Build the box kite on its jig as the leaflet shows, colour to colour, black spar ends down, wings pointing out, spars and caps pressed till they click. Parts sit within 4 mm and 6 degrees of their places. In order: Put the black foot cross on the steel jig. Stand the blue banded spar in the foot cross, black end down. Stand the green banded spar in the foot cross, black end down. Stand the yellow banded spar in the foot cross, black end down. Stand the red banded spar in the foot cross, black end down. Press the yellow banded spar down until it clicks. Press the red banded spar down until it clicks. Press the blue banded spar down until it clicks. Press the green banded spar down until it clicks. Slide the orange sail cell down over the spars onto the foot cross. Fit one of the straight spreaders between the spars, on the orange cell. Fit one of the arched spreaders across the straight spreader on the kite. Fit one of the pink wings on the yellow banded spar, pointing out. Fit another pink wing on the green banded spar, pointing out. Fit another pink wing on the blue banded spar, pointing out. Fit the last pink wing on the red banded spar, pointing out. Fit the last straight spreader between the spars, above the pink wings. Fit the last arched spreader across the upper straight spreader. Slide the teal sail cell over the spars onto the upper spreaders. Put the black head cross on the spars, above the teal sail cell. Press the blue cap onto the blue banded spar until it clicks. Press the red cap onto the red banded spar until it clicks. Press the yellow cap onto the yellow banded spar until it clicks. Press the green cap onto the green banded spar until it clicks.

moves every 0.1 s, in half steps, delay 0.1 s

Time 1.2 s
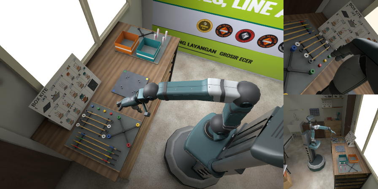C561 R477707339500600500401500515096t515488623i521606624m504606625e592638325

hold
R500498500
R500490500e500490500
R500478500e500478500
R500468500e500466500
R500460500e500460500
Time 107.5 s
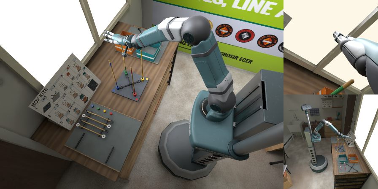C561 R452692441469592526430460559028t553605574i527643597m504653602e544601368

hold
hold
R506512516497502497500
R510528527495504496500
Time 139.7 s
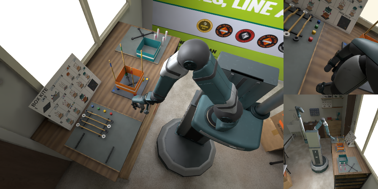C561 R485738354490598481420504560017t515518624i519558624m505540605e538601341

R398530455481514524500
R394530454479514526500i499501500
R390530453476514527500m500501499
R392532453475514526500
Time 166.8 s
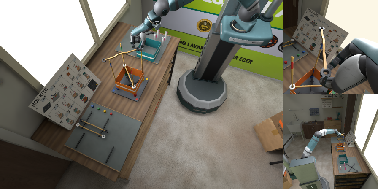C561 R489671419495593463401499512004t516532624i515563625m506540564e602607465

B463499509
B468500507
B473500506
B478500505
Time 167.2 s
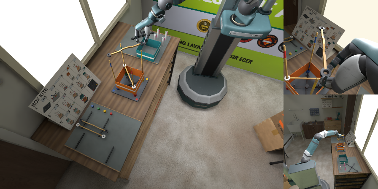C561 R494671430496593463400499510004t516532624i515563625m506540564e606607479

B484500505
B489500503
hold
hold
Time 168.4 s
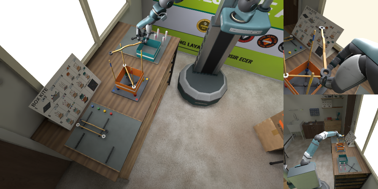C561 R496672432496592462400499508004t516532624i515563625m506540564e607608485

R489520471
R496510486496500502500
hold
R501498498499500502500
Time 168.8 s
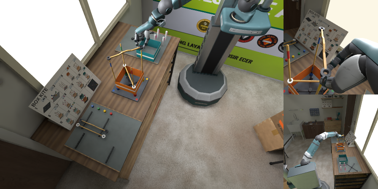C561 R493676425493591459400496508004t516532624i515563625m506540564e605612483

R500498500
hold
hold
R500510500
R500520500
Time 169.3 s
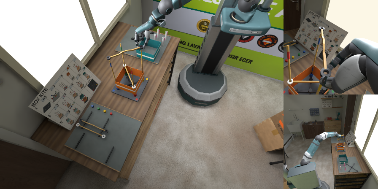C561 R493675425492591458400495508004t516532624i515563625m506540564e605612483

R500524500
R500518500
R500516500
R500516500
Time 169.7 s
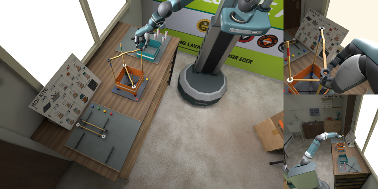C561 R493679425493591458400495508004t516532624i515563625m506540564e604613482

R500520500
R500520500
R502514501
hold
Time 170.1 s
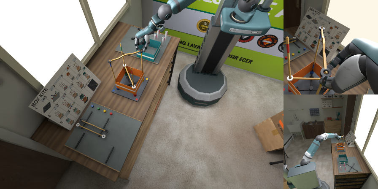C561 R493683425492591458400495508004t516532624i515563625m506540564e603614482

hold
hold
R500520500
R500540500
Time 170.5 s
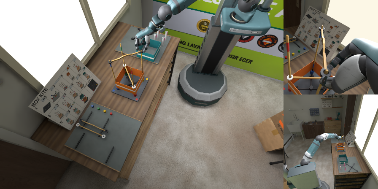C561 R493684425492591458400495508004t516532624i515563625m506540564e603614482

R498550499
R498552499
R502554501
R502552501
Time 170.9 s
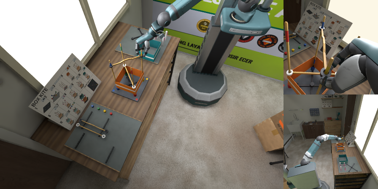C561 R493694425493591458400495508004t516532624i515563625m506540564e601617481

R500552500
R500552500
R500554500
R500554500
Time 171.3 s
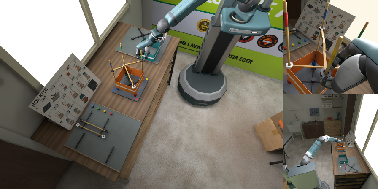C561 R493706425493591458400495508004t516532624i515563625m506540564e598621480

R500554500
R500552500
R502552501
R502552501
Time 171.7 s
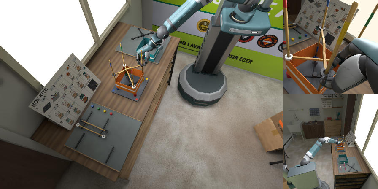C561 R493717425493591458400495508004t516532624i515563625m506540564e596627478

R500554500
R500552500
R500542500
R500534500
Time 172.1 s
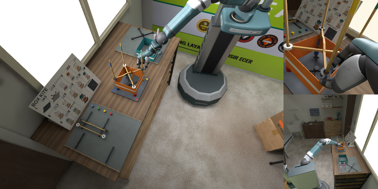C561 R493727425493591458400495508004t516532624i515563625m506540564e593633477

R500530500
R500526500
R500516500
hold
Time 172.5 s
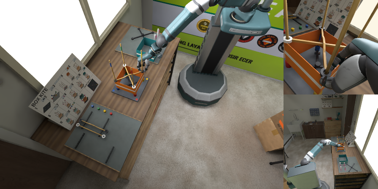C561 R493734425493591458400495508004t516532624i515563625m506540564e591637477

hold
Rt501513496i502486496
Rt501504499i501495499
Rt500499500i500501500
Rt500497500i500503500
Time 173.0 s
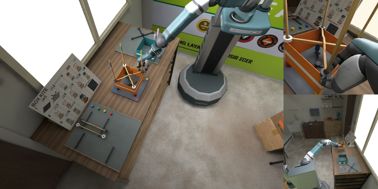C561 R493734425492591458400495508005t516532624i515563626m506540564e591637476

Rt500495500i500505500
Rt500493500i500506499m500500502
Ri500504500m500502507
hold
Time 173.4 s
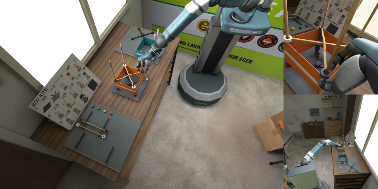C561 R493734425492591458400495508012t516527624i515568625m506540564e591637476

Rm501501505
hold
Rt500500501m500500502
hold
Rm500501501
R501496503i500499500m500502502
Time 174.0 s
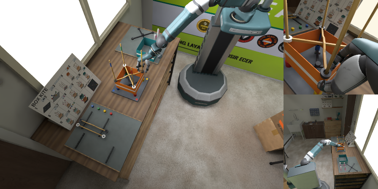C561 R493734425492591458400495508017t515524625i515570626m506542572e591637476

R501478510500502500500t500505499i500494499
R505460519t500502500i500499500
R511462529503500502500t500507499i500494499m500501500
R515474539508496502500t499500500i499500500m500500501
